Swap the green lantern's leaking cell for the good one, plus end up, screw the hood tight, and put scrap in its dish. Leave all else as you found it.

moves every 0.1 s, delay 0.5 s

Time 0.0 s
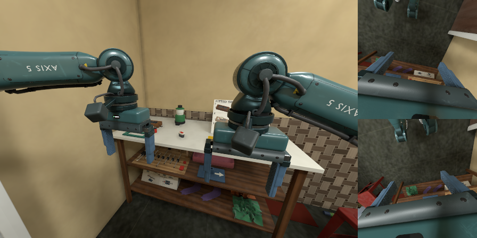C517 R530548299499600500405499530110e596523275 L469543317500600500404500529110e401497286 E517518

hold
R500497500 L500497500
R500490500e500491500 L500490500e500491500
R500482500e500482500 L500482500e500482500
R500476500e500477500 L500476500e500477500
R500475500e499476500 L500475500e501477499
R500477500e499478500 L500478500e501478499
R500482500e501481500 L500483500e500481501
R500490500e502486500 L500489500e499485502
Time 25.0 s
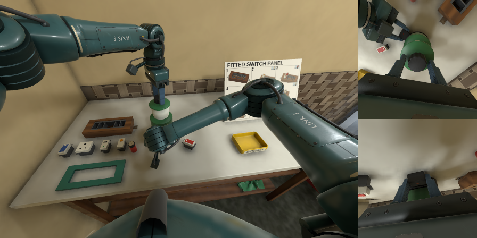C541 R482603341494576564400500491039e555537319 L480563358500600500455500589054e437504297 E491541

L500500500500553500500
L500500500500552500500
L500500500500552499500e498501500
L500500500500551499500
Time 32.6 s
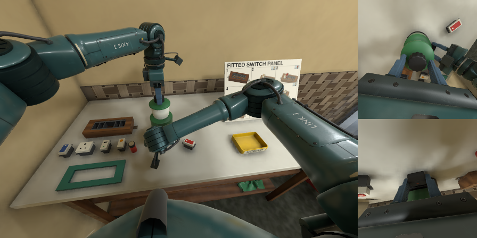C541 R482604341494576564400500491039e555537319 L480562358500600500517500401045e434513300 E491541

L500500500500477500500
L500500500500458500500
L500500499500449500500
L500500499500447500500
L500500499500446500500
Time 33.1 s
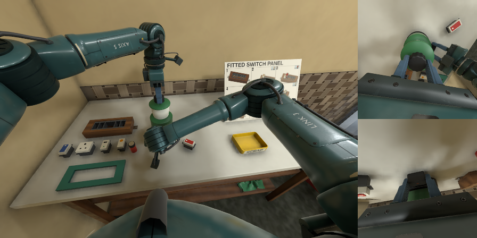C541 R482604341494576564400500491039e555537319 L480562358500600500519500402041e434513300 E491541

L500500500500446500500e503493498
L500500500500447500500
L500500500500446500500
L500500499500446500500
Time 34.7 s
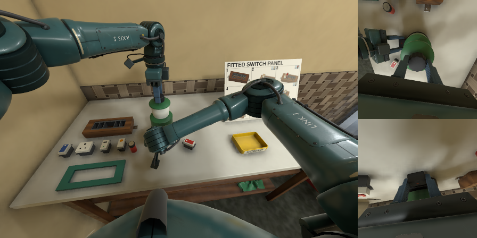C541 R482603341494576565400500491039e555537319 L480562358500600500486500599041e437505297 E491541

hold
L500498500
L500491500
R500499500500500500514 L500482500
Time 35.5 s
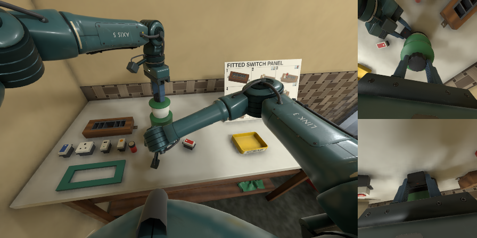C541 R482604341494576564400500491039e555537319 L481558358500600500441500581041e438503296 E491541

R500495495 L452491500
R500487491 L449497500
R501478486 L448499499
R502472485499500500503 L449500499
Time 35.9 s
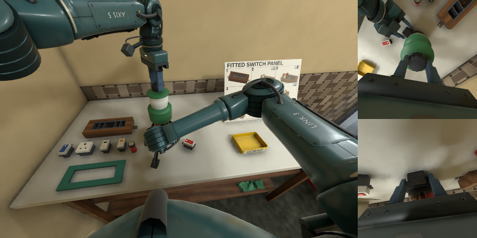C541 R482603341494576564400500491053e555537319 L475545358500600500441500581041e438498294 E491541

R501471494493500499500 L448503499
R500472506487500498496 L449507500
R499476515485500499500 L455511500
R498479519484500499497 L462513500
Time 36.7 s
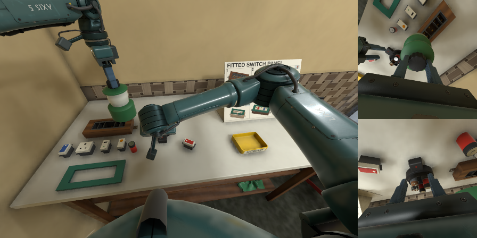C541 R482585339495587549400500490048e559527319 L432548358500600500441500581041e411499287 E491541

R499488511491500499500
R499492507494500500503
R499496504497500500500
R500499501499500500495
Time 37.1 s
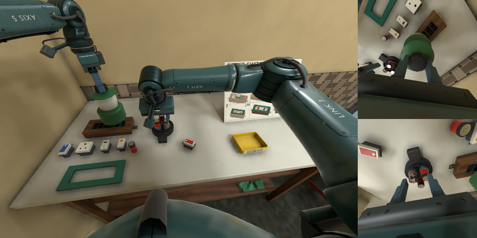C541 R481577347498596527400500490048e557525319 L425551358500600500441500581041e407501285 E491541

hold
hold
hold
hold
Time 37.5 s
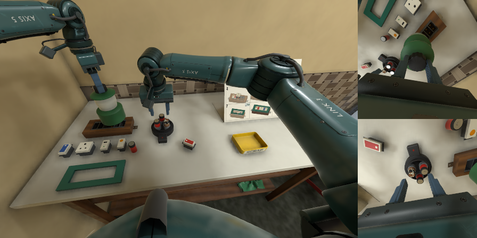C541 R481574350498598520400500490051e555524319 L425551358500600500441500581041e407501285 E491541

R502502502499494499500
R503505504497487498503
R505508506494479497500
R506510507492472496495
R508511508491467496500
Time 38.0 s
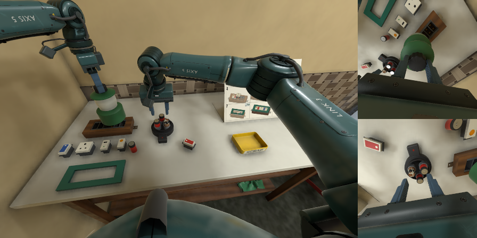C541 R481574350498598519401500489046e555524319 L425551358500600500441500581041e407501285 E491541

R509514508491465496500
R507522507494473497500
R504529504496484498500
R502528501
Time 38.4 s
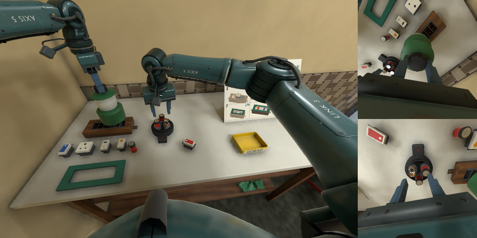C541 R483578353497600509410502456043e555526319 L425551358500600500441500581041e407501285 E491541

R500521500500498499500
R500513500
R500509500500500500477
hold
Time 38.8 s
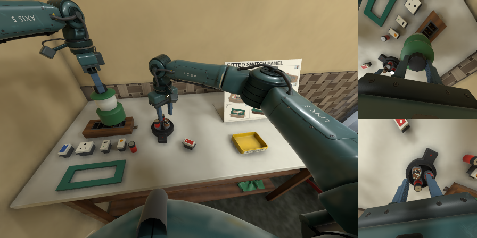C541 R486588355500600500430500429043e553532319 L425551358500600500441500581041e407501285 E491541

hold
hold
hold
hold
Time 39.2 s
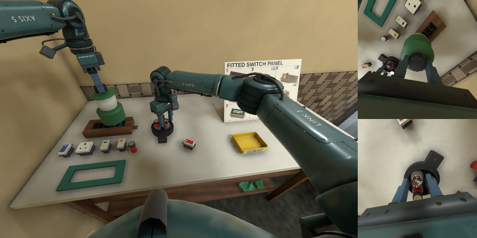C541 R486593355500600500430500428038e552535319 L425551358500600500441500581041e407501285 E491541

R500500500500500500493
hold
hold
R500500500500500500504
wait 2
R500491500
R500482500
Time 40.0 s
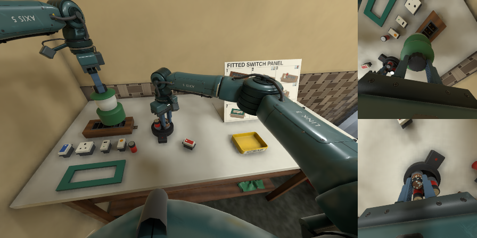C541 R486593355500600500430500428025e552535319 L425551358500600500441500581041e407501285 E491541

R500470500
R502464499
R513464497500503500500
R527473494500505500500
R541485492500507500500
R548495490500509500500
R550501490499509500500
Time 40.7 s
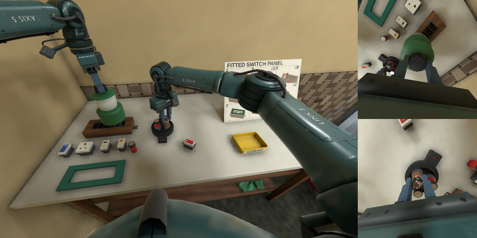C541 R486584355500600500430500428025e553530319 L425551358500600500441500581041e407501285 E491541

R550502490499509500500
R550502489500509500500
R551501489500509500500
R552501489499509499500
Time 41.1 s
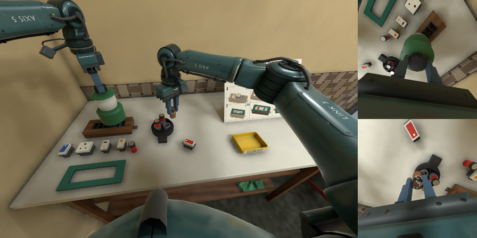C541 R501575352500600501423500436025e569526318 L425551358500600500441500581041e407501285 E491541

R550501490499509499500
R550501490500509500500
R550500489500509500500
R550500489499509500500
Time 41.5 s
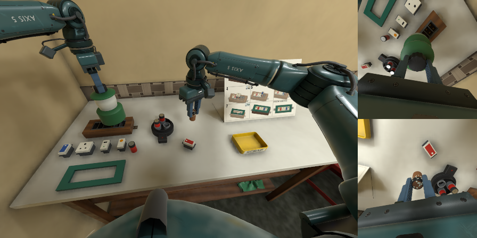C541 R523575347499600501415500447025e590528311 L425551358500600500441500581041e407501285 E491541

R550501490499509500500
R549505490500509499500
R548508490500510499500
R541514491500509500500
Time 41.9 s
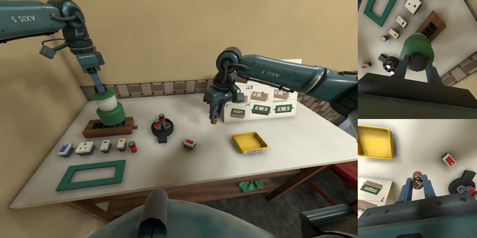C541 R545576343500600501409500459025e607529300 L425551358500600500441500581041e407501285 E491541

R534518493500507500500
R524516495500505499500
R516512496500504500500
R508506498500502500500
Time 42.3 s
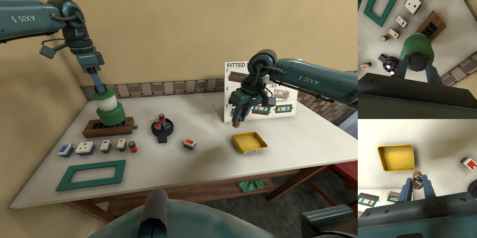C541 R564577339500600501405500470025e620532286 L425551358500600500441500581041e407501285 E491541

hold
hold
hold
R499506499
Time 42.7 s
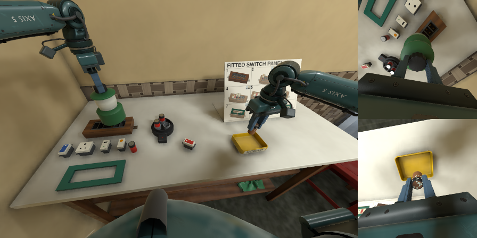C541 R578584336500600501402500480025e625534277 L425551358500600500441500581041e407501285 E491541

R498514499
R498522498
R498525498
R499523499
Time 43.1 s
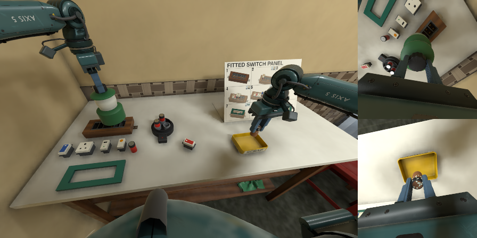C541 R578585336500600501402500480025e626534277 L425551358500600500441500581041e407501285 E491541

R499517499
R500511500
R500507500500500500517
R500503500
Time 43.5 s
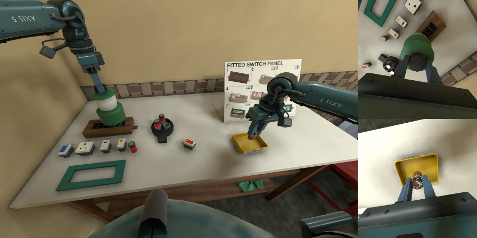C541 R577594335500600500402500481025e626536277 L425551358500600500441500581041e407501285 E491541

hold
hold
R500500500
hold
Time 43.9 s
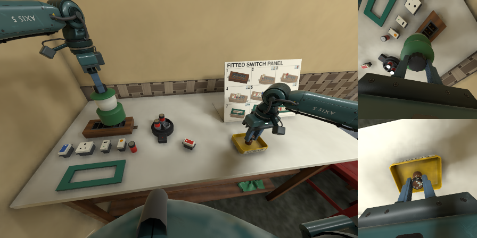C541 R577599335500600500402500481026e625537277 L425551358500600500441500581041e407501285 E491541

hold
R500491500
R499480500e501493500
R497468499500499501500e500491501
R491463499500498501504e497492504
R473474498500494501500e491492514
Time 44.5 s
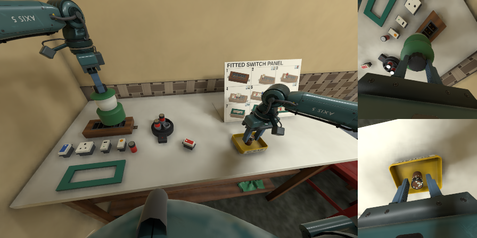C541 R577599335500600500402500481042e625537277 L425551358500600500441500581041e407501285 E491541

R455489497501490501500e485494525
R446497497502489501500e480499531
R445499497502489501500e477501532
R445500496501488501500e472499534
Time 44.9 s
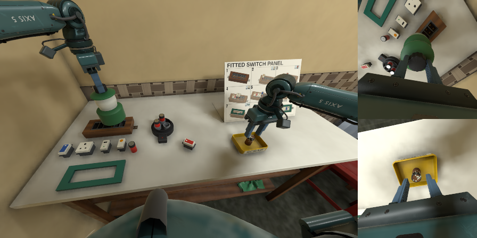C541 R574585335499600501402499478046e625534278 L425551358500600500441500581041e407501285 E491541

R444499496501488501500e470498533
R444499496502488502500e466498532
R445500496502489502500
R444499497502489502500
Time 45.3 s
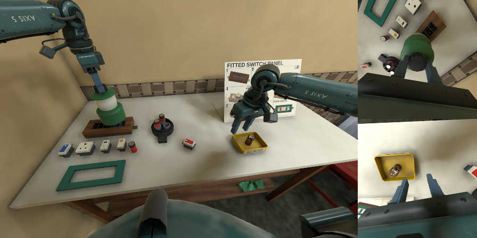C541 R554584334498600502407499464046e618533290 L425551358500600500441500581041e407501285 E491541

R445500497501489502504
R445499496501488502500
R445499496502488501500
R445499496502488501500
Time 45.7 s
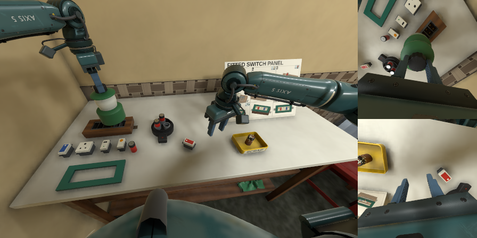C541 R527584332495600504415498447046e603532304 L425551358500600500441500581041e407501285 E491541

R445499496502488502500e453495513
R444499496502488502500e451496510 Le502498500
R445499496502489502500
R445499496501489502500
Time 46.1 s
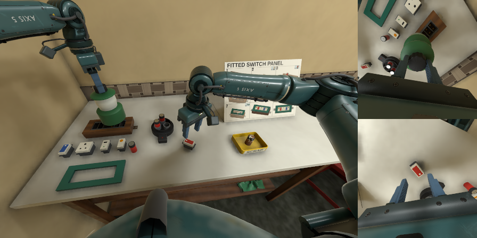C541 R503583330493600505426499433050e584532314 L425551358500600500441500581041e407501285 E491541

R445499497501489502500
R449499497502489502500
R455499497502490501500
R467500498501493501500
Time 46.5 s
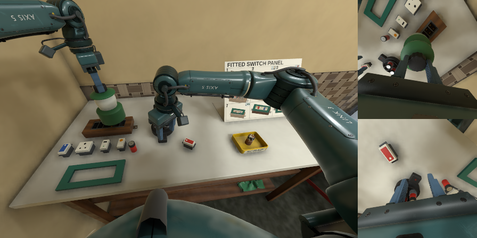C541 R482583329491599506437499422050e562531319 L425550358500600500441500581041e407500285 E491541

R477500498501495501500
R489500499
hold
R500500501
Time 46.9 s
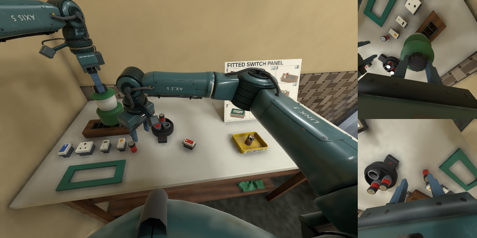C541 R458582327488599506452499412050e542531318 L425551358500600500441500581041e407500285 E491541

hold
R500501500500500500503
R499508500
R498516500500500500492
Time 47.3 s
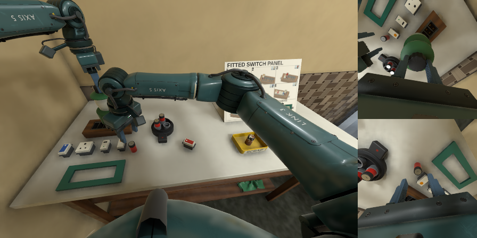C541 R454582326487599506455500411050e536531317 L425551358500600500441500581041e407500285 E491541

R497525500
R496530500500500500491
R497528500
R499522501
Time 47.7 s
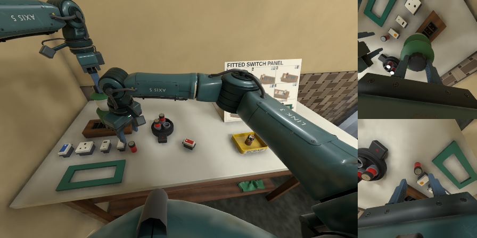C541 R453584327487599506455500411053e536532317 L425551358500600500441500581041e407500285 E491541

R500514501
R499508500
R499504500
hold
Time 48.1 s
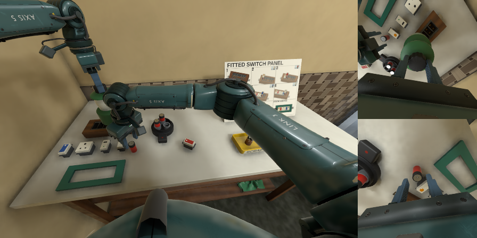C541 R452596327487599506455500411043e534538316 L425551358500600500441500581041e407500285 E491541

hold
R500499500501500500477
hold
R500500500500500500500
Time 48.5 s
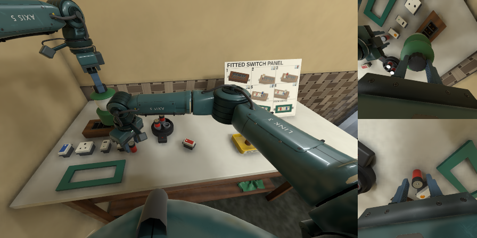C541 R452600327487599506455500411043e534540316 L425551358500600500441500581041e407500285 E491541

hold
hold
hold
R501500500500500500492
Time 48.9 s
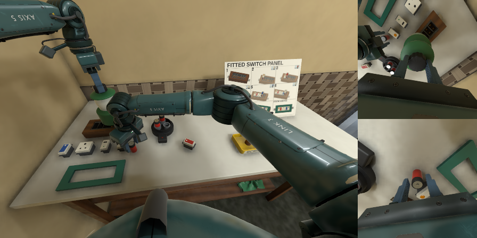C541 R452600327487599507455500411031e534540316 L425551358500600500441500581041e407500285 E491541

hold
hold
R500500500500500500504
hold
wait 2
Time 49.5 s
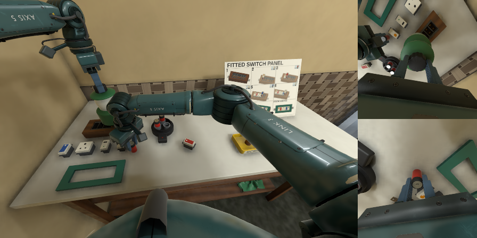C541 R452600327487599507455500411025e534540316 L425551358500600500441500581041e407500285 E491541

R500491500
R500481500
R500467500
R503460502500501500500
R514460512500504500500
R526467522500507500500
R534473528500508500500
R537478531499509500500
